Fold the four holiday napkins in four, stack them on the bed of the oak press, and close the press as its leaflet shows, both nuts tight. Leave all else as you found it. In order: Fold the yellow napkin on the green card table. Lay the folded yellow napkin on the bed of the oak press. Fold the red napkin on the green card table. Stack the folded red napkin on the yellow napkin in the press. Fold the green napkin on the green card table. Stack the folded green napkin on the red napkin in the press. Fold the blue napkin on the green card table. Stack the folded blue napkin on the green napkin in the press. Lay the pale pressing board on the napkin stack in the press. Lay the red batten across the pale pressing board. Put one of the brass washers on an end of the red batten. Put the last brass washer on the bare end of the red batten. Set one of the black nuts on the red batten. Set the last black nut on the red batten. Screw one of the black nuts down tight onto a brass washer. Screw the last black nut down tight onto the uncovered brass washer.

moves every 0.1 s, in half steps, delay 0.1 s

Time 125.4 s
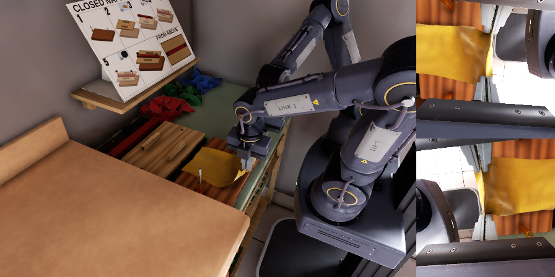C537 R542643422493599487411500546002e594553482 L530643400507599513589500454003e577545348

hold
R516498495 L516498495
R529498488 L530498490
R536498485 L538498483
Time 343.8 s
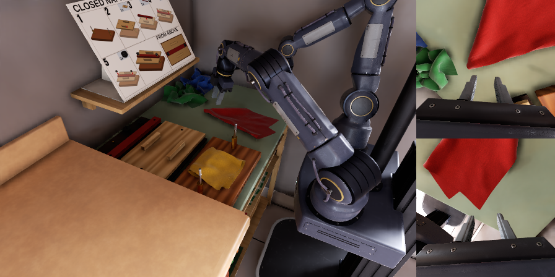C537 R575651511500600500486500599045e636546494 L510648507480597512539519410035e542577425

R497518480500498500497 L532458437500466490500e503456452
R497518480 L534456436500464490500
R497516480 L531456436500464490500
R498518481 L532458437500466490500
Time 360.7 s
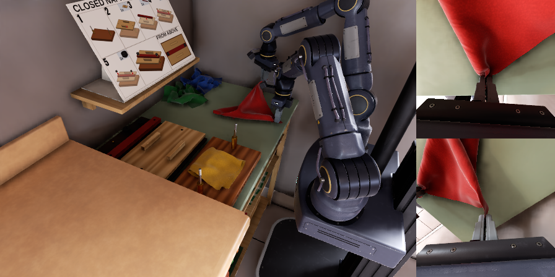C537 R566648549502600505447497585002e621552506 L576671504499600500557501582002e576570437

R519476483501488502500 L482442473500532503500
R518478484501488502500 L480442475498532501500
R517478487500490500500 L480440475498532501500
R518476484502490499500 L480440475501532502500
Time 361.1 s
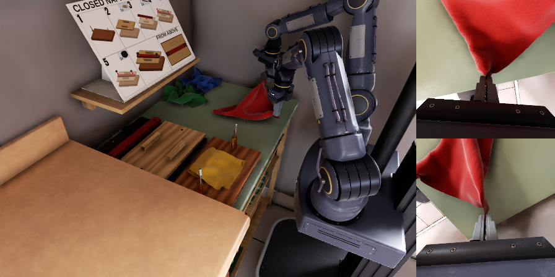C537 R570643546501600507441495580002e627550503 L572658499498600500575501567002e572563429

R518478484502490499500 L480444475501532502500
R518478484501490502500 L480444475500532503500
R518476484501488502500 L483444475500532503500
R520468480501488502500 L485444474500532503500
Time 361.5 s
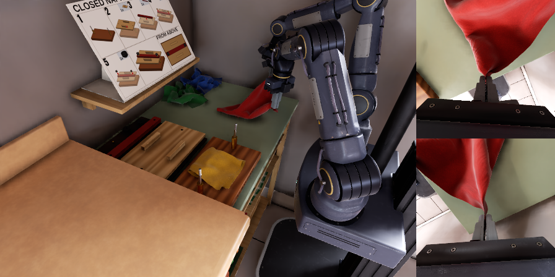C537 R573639543500600507435495576002e633548499 L568646494497600501588502547002e569557420

R522460476503490500500 L486446473500534503500
R523456474504490502500 L488448474498534504500
R522456473502488503500 L486446473499536506500
R522456473501488502500 L488446474499536506500
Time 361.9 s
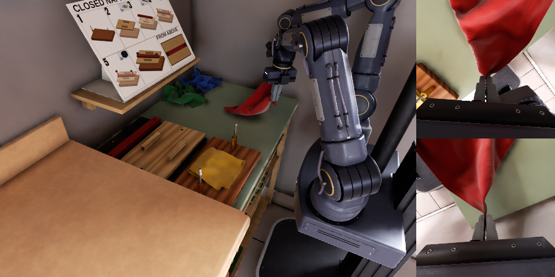C537 R577631539499600509429493570002e641546494 L565635489495600502597504524002e567553413

R520456474501490502500 L489448473498534504500
R520456474502490503500 L488448474498534504500
R522456473504488502500 L486448473501534504500
R522456473503488500500 L489448473501536504500
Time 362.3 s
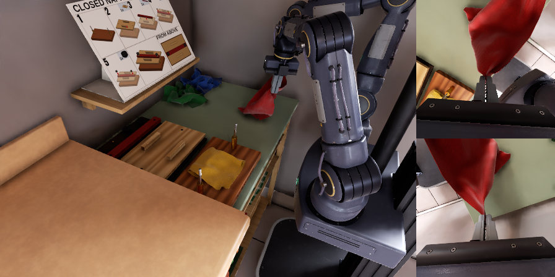C537 R582622534496599510424490564002e650545489 L562624484492600503600508499002e565550405

R525454473501488502500 L491446472498536504500
R533448474500488500500 L512444473497528502500
R544440476499486496500 L536438472497522500500
R552436475499486493500 L551436471498520497500
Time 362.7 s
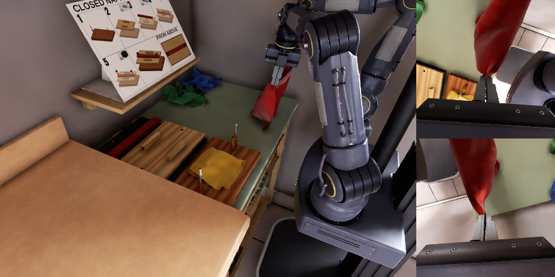C537 R587613529494599511418489557002e658546484 L561613478491600504596510474002e565547398

R553438477498486494500 L548436470496520495500
R552436475498484494500 L548436470496520495500
R548440478498484494500 L548440473498518497500
R531464484 L531464481496512498500
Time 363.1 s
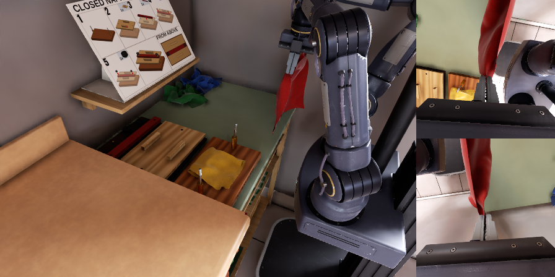C537 R598599524497599510412493547002e667548479 L571599473494600503592507460002e568545393

R512486493
L500500497
hold
hold
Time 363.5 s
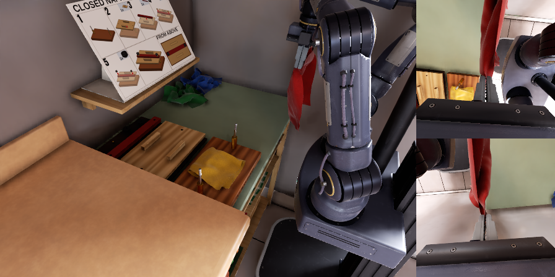C537 R602595523498600509410495544002e669549478 L575595470495600502589505455002e569545392

hold
hold
hold
hold
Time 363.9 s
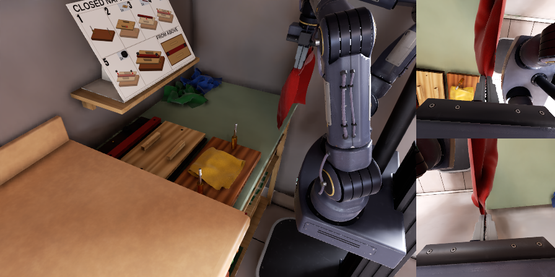C537 R602595523498600509410495544002e669549478 L575595470495600502589505456002e569545392

L500498497
hold
hold
hold
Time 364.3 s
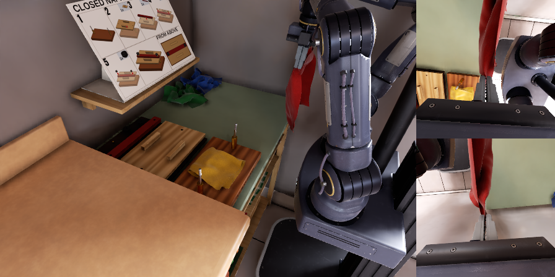C537 R602595523498600509410495544002e669549478 L575595470495600502589505456002e569545392

hold
hold
hold
hold
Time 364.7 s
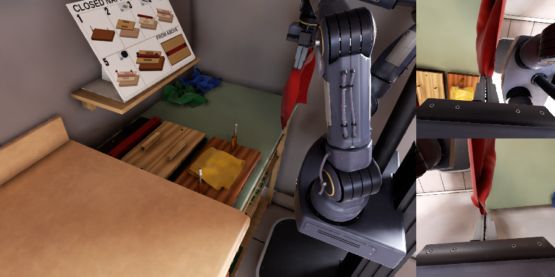C537 R602595523498600509410495544002e669549478 L575595470495600502589505456002e569545392

hold
hold
hold
hold
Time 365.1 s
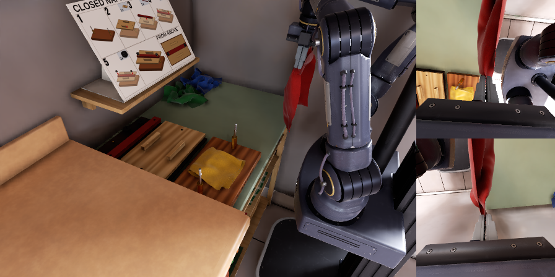C537 R602595523498600509410495544002e669549478 L575595470495600502589505456002e569545392

hold
hold
hold
hold
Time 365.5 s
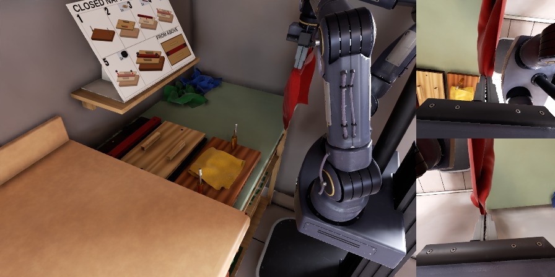C537 R602595523498600509410495544002e669549478 L575595470495600502589505456002e569545392

hold
hold
hold
hold
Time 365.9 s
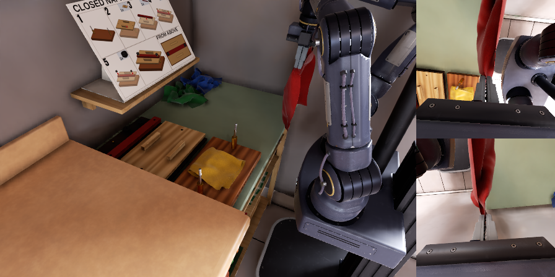C537 R602595523498600509410495544002e669549478 L575595470495600502589505456002e569545392

hold
hold
hold
hold
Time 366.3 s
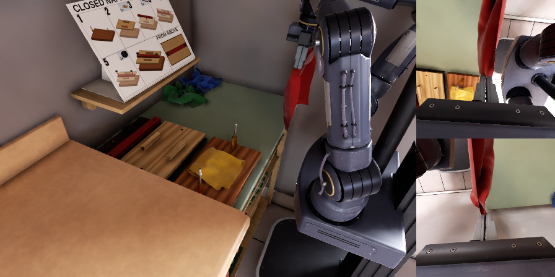C537 R602595523498600509410495544002e669549478 L575595470495600502589505456002e569545392

hold
hold
hold
hold
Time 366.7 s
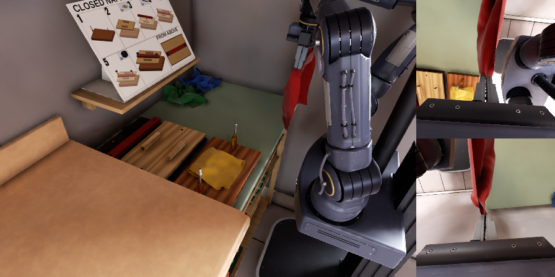C537 R602595523498600509410495544002e669549478 L575595470495600502589505456002e569545392

hold
hold
hold
hold
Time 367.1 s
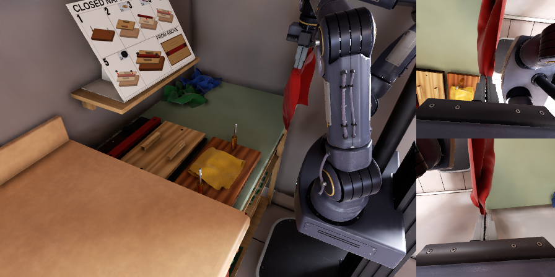C537 R602595523498600509410495544002e669549478 L575595470495600502589505456002e569545392

hold
R514514492500500497500 L514514489500500497500
R529528485498500494500 L527528482499500496500
R537534482498500494500 L534534479498500494500
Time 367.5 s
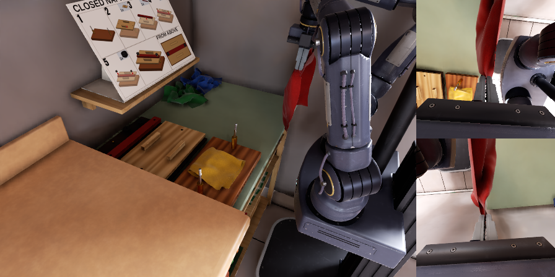C537 R604597522500600509410496544002e670549477 L577597469496600502590504456002e569545392

R535536483498500494500 L533538480497500492500
R521550488498500494500 L520550487498500494500
R508566494496500495500 L507566492496500495500
R500574497496500495500 L500574497496500495500
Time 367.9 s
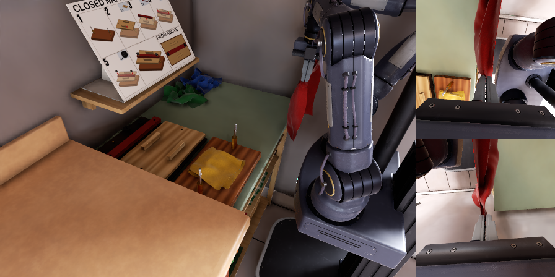C537 R609607519504600507410500544002e674551474 L582606467500600500590500456002e569544389

R499576498498500494500 L500578497498500494500
R502574499499500496500 L500576497498500494500
R503574498499500496500 L500576497499500496500
R500574497498500497500 L500574497499500496500
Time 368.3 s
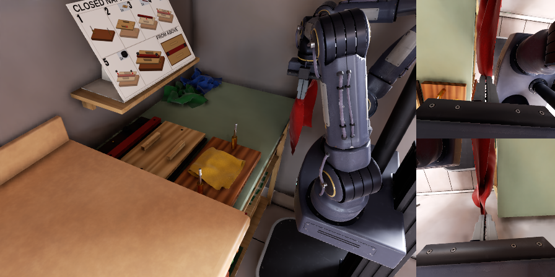C537 R610623520508600505411505545002e671549476 L582623466504600497590495456002e566546393

R497572500499500496500 L499572498499500496500
R482558506499500496500 L482558506
R465542514 L465544514
R456538519 L455538520
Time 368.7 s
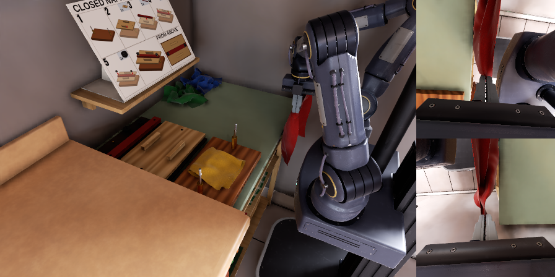C537 R607637521511599504411508545002e663547480 L580637468506600497589493456002e564548398

R455536520 L455536520
R456534521 L456536519500502500500
R457534520 L456536519
R456536519 L455538520500500500500
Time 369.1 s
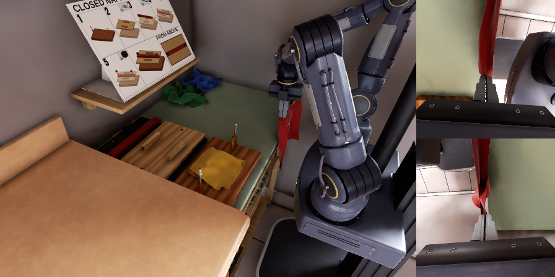C537 R598645525511599504411508544002e650545488 L570645472507600496589492455002e559551403

R455534520 L456534521
R450528524 L450526524
R442520527 L442520527
R436516529 L436516529
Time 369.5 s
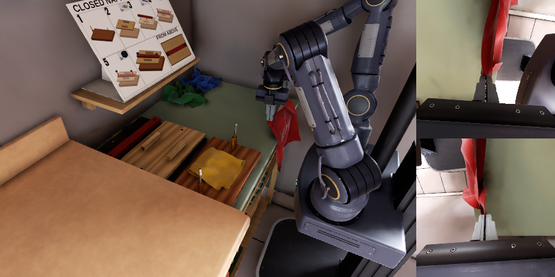C537 R587652531511599504411508545002e637546496 L560652478507600496589492456002e554556409

R436514529 L438516528
R438514528 L438516528
R438514528 L438516528
R436516529 L436516529
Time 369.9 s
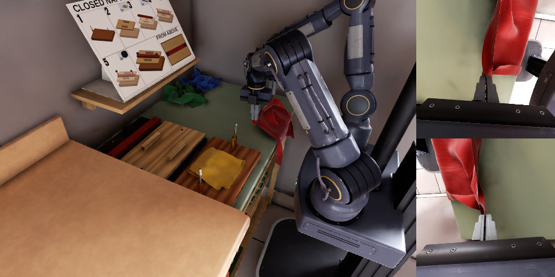C537 R573656537511599503411508545002e624550503 L546656484507600496589492456002e549563415

R438516531 L436516529
R439516529 L439516529
R438514528 L439516529
R436514529 L436516529
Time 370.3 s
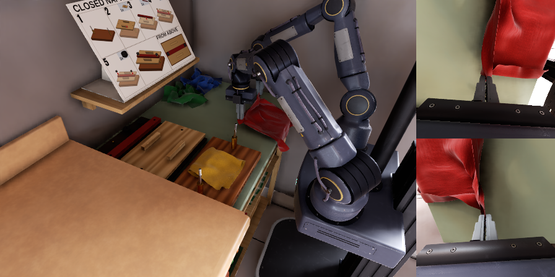C537 R560659544511599503411508544002e611556508 L533659491507600496589492456002e544571421

R441516528 L440514526
R452516522 L452514522
R462514517 L462516517
R470512513 L470516513
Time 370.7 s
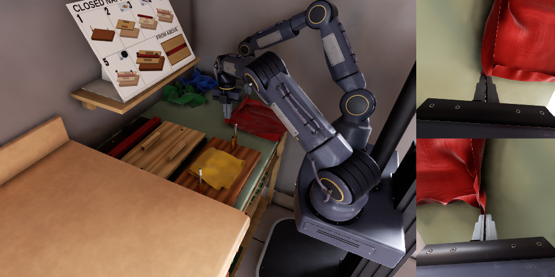C537 R548663550511599503411508545002e601564513 L521663497507600496589492456002e540580427

R470514513 L470514513
R470516513 L470514513
R471514512 L470514513
R470514513 L470516513
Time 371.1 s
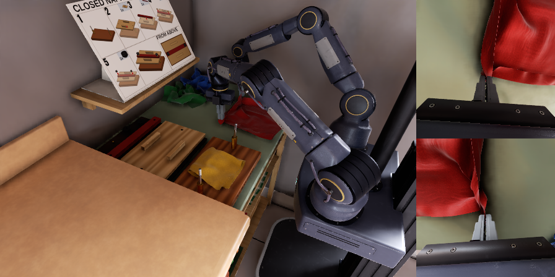C537 R542667553511599504411508544002e595569515 L514666500507600496589492456002e538588431

R471512512501500502500 L471514512
R482508506 L482508506
hold
hold
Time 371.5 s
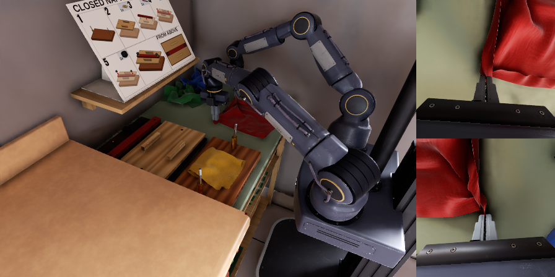C537 R537669555510599504411507545002e590574516 L509669502507600496589492456002e538595434

hold
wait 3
R500500497500500500512 L502502499500500500512
R499504498501500502521 L502504499500500500521
L500504497
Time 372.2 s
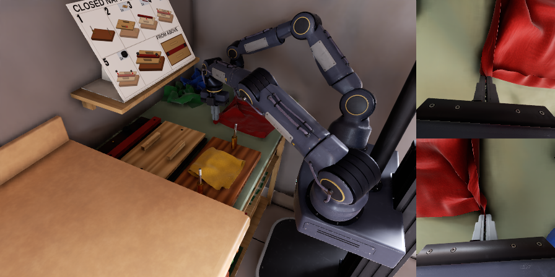C537 R537669555510599504411507545002e590574516 L509669502507600496589492456002e538596434

hold
R500498497 L500500497
hold
hold
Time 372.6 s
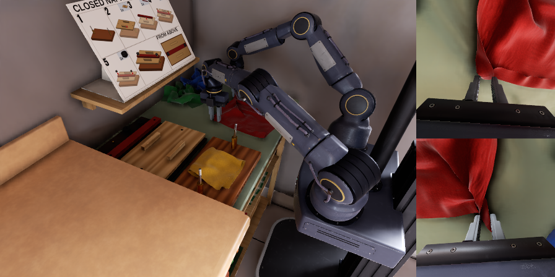C537 R536670555509599504411507545023e590574516 L509670503507600496589492456023e538596434

hold
hold
hold
hold
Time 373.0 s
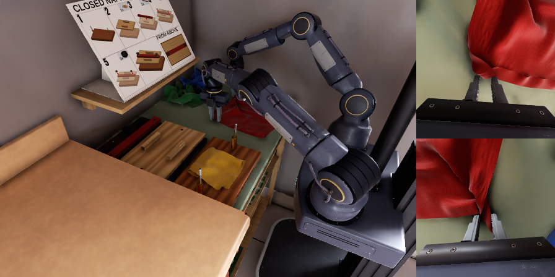C537 R536670555509599504411507545023e590574516 L509670503507600496589492456023e538596435

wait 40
R500498497500500500508 L500498497501500502509
hold
hold
R500498500
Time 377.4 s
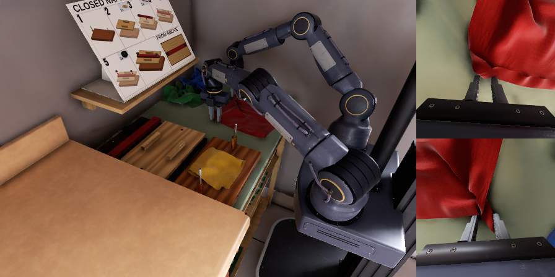C537 R536670555510599504411507545031e590574516 L509670503506600497589493456023e538596434

hold
hold
R500498497500500500509 L502498499500500500508
hold
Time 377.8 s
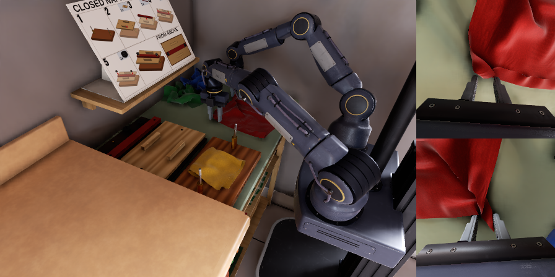C537 R536670555510599504411507545038e590575517 L509670503506600497589493456038e538596434

L499500498
hold
R499492498 L499494496
R502474499501500504500 L502472496502500503500
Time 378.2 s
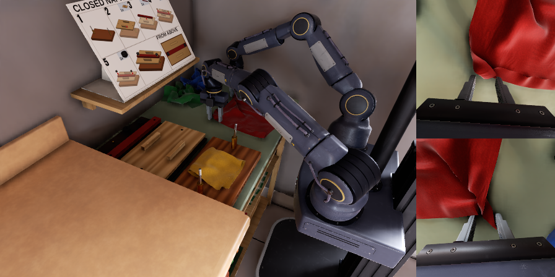C537 R536670555510599504411507545040e590575517 L509670503506600496589493456040e538596435

R504454499502500509500 L504454495503500508500
R507442499503500510500 L504442492505500509500
R511446494502498509503 L507448489505500509503
R533458474 L533458480
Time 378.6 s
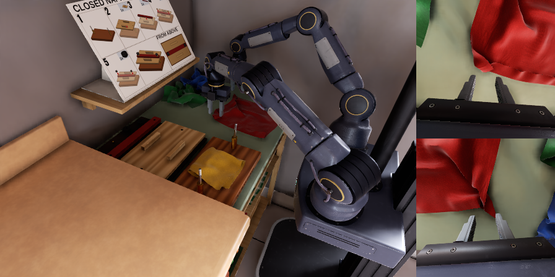C537 R537661556504600505410501545040e595570515 L509661502501600499590498455040e539590432

R560472453500500503504 L564472468501500502504
R576480444 L579480462
R572482447 L573482461
R546488465 L546488475
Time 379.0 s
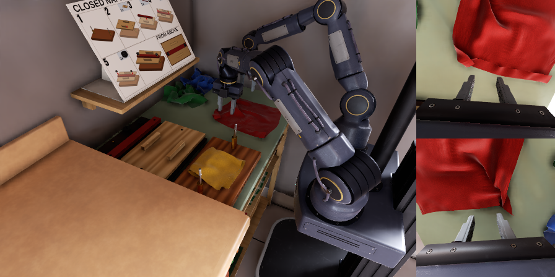C537 R549655547502600505410499544044e606560511 L522655496499600500590500455044e543576425

hold
R500500497 L502500499
hold
hold
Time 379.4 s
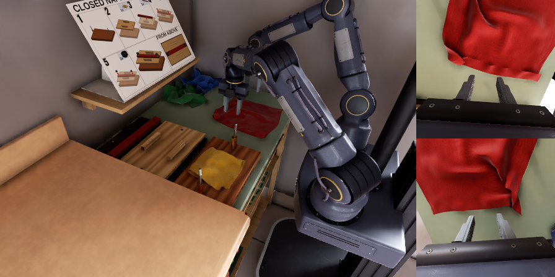C537 R553655544502600505410499544044e611556508 L526654494500600500590500456044e544571422

hold
hold
R499526496500496500500
R498554494500494500500
R498570494500494500500 L500500497
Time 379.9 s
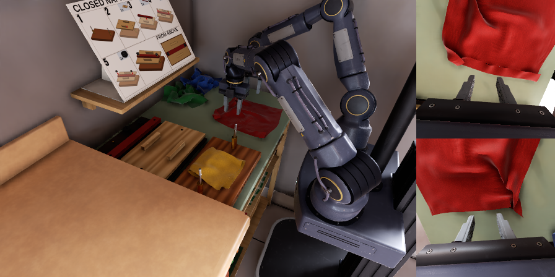C537 R553658544502600505410500543044e611557509 L526654494500600500590500455044e544571422

R498564494500494500500
R499544496
R500520497
R502510499
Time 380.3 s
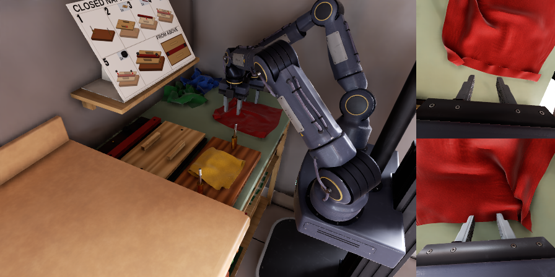C537 R552670543502600505408500540044e605561512 L526655494500600500590500455044e544571422

R502510499
R500506497
hold
hold
R500502497500500500492
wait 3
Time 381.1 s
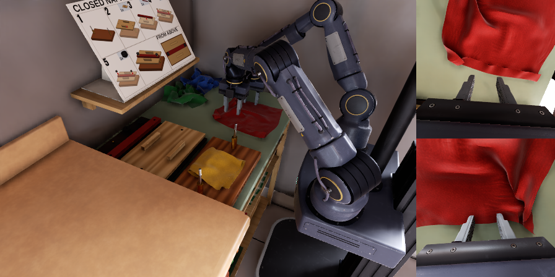C537 R552672543502600505408500540044e604562513 L526654494500600500590500455044e544571422

hold
hold
R502502499500500500494
hold
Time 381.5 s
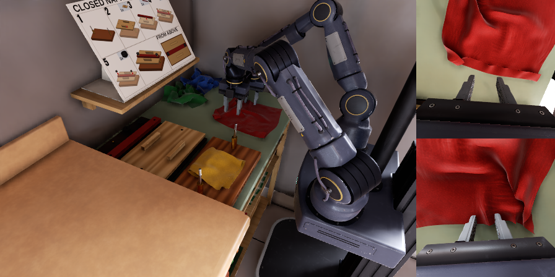C537 R552672543502600505408500540036e604562513 L526654494500600500590500455044e544571422

hold
hold
R502502496502500499494
hold
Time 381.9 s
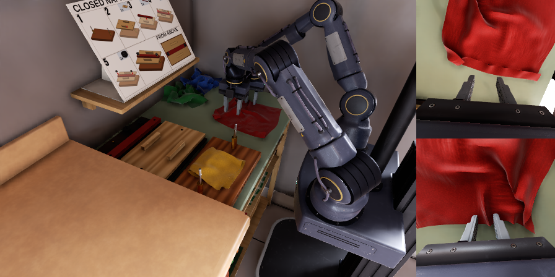C537 R552672543502600505408500540025e604562513 L526654494500600500590500455044e544571422

hold
hold
R502502499500500500493
hold
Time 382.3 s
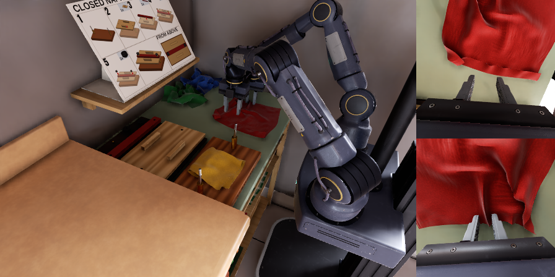C537 R552672543502600505408500540018e604562513 L526654494500600500590500455044e544571422

hold
hold
R500502497500500500494
hold
hold
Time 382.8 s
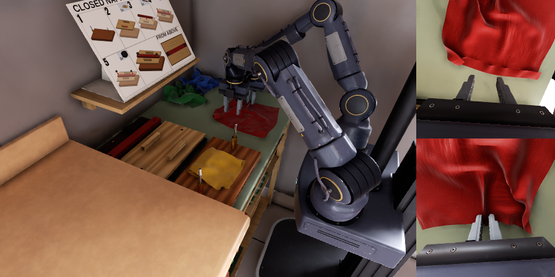C537 R552672543502600505408500540012e604562513 L526654494500600500590500455044e544571422

hold
R502502496500500500496
hold
hold
hold
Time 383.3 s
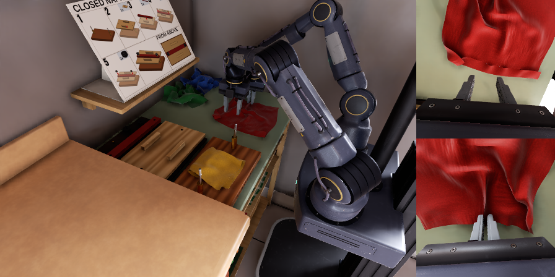C537 R552672543502600505408500540007e604562513 L526654494500600500590500455044e544571422

R502502499500500500495
hold
hold
hold
